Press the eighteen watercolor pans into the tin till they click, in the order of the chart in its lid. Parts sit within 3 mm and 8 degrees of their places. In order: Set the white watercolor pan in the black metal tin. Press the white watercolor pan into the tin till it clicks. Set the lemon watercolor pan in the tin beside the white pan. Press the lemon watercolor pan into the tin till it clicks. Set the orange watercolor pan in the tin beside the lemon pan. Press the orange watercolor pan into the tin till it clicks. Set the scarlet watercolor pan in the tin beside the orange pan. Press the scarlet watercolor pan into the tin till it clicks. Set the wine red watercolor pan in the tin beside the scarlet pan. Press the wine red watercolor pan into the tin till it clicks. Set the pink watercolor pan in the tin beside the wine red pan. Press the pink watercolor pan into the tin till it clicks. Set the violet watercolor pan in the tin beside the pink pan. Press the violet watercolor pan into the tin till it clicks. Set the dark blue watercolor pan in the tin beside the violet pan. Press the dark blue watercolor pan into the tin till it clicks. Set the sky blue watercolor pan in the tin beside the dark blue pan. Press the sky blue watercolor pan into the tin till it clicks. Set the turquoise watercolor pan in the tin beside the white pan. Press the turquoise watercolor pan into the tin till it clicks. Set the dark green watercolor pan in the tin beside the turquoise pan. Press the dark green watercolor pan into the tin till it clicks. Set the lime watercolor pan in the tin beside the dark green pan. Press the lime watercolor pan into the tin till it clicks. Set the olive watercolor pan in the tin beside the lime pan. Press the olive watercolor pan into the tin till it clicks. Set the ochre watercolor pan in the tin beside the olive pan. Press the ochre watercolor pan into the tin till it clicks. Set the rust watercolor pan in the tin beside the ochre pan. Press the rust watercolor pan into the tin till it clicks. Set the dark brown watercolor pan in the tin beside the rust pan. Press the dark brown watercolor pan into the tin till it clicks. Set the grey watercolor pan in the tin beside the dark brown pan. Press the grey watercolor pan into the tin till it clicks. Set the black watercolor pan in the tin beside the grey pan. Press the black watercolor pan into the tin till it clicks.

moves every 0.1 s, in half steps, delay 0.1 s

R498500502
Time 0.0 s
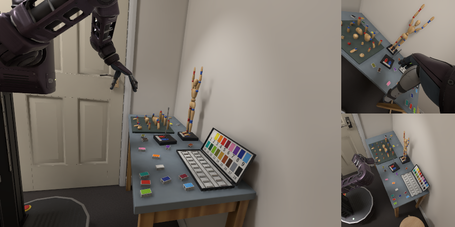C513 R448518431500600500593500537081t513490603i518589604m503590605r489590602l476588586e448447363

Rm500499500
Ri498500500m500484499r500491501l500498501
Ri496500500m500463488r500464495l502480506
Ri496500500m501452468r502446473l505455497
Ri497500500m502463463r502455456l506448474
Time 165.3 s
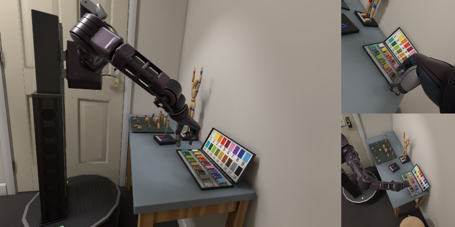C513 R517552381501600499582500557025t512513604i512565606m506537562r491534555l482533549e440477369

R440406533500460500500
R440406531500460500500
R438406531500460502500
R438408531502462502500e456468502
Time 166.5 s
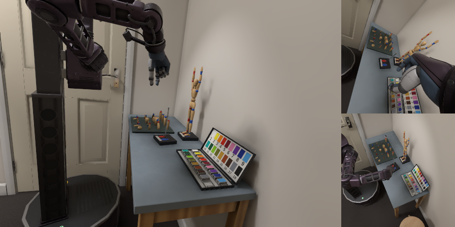C513 R485505396501600500528500596025t512513604i512565606m506537562r491534555l482533549e416460368

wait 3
R503500504
hold
hold
R500500502
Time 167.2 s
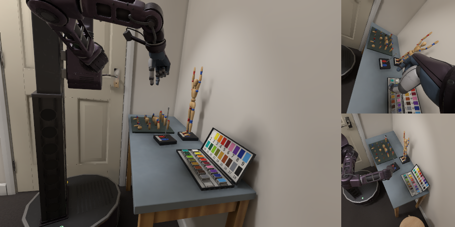C513 R486505396500600500528499596025t512513604i512565606m506537562r491534555l482533549e416461368

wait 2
B500500502
B500500509
B500500518
R501500504 B500500528
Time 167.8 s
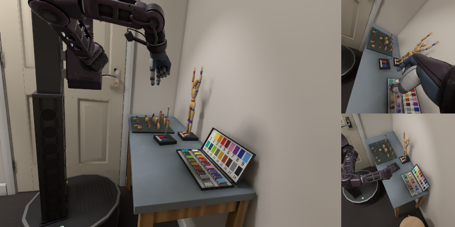C513 R487505398500600501526499597025t512513604i512565606m506537562r491534555l482533549e417461368

B500500538
B500501547
B500501554
B500500561
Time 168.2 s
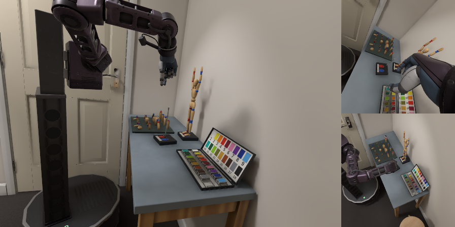C513 R494506411500600501515499599025t512513604i512565606m506537562r491534555l482533549e427461373

B500500568
B500500574
B500501577
B500501581
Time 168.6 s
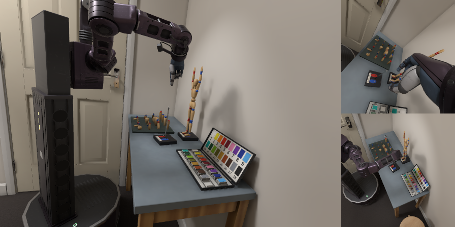C513 R502506437500600501494499600025t512513604i512565606m506537562r491534555l482533549e443461385

B500501583
B500500584
B500500583
B500500580
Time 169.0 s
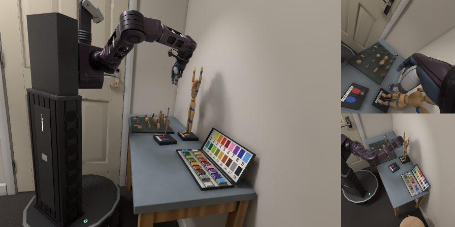C513 R505505469500600501470500595025t512513604i512565606m506537562r491534555l482533549e460461405

B500500580
B500500575
B500501570
B500501564
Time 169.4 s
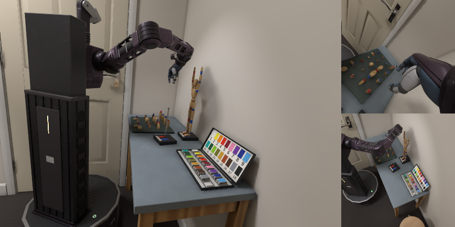C513 R501506499500600501449500586025t512513604i512565606m506537562r491534555l482533549e472461426

B500500556
B500500550
B500500542
B500500533
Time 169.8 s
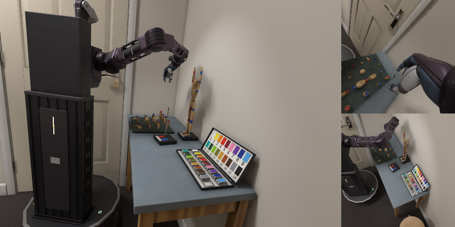C513 R494506519500600500436500577025t512513604i512565606m506537562r491534555l482533549e477461443

B500500523
B500500513
hold
hold
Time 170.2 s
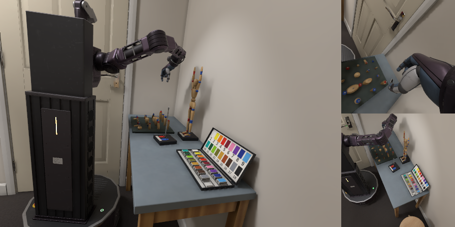C513 R490506526500600500431500573025t512513604i512565606m506537562r491534555l482533549e479461451

hold
hold
hold
R498516514
R498536527
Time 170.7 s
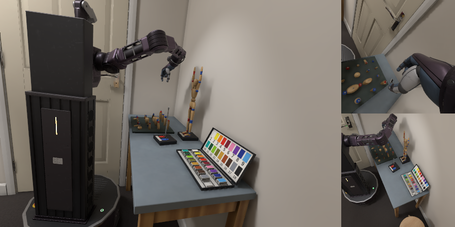C513 R490506526500600501432499573025t512513604i512565606m506537562r491534555l482533549e479461451

R498562545
R498578557
R497588563
R497590563
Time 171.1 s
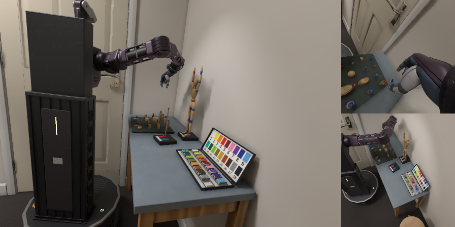C513 R490519534500600500431499573025t512513604i512565606m506537562r491534555l482533549e483465457

R497588563
R497588563
R497588563
R497588563
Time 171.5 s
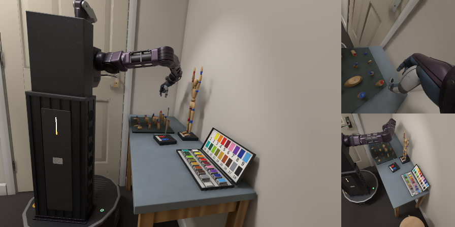C513 R490537547499600500431499573025t512513604i512565606m506537562r491534555l482533549e489474469

R499588561
R499588561
R499586561
R497588563
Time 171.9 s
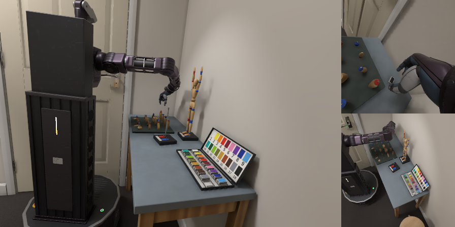C513 R490554559499600500431499573025t512513604i512565606m506537562r491534555l482533549e492485483

R497588563
R496584559
R497570549
R499550535
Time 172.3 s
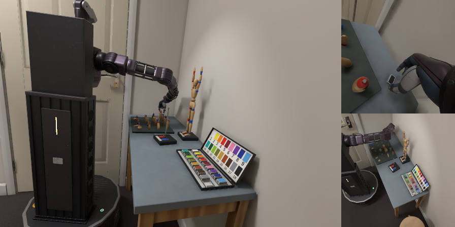C513 R489572571499600500431499573025t512513604i512565606m506537562r491534555l482533549e490499497

R498534516
R499526504
R498514500
hold
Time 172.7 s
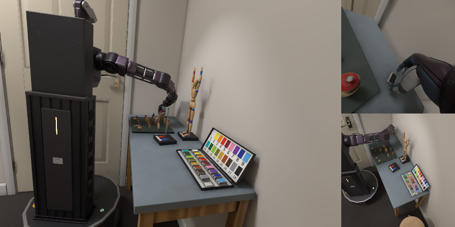C513 R489579575500600500431500573025t512513604i512565606m506537562r491534555l482533549e488506503

hold
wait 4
R500498498
R499498496
hold
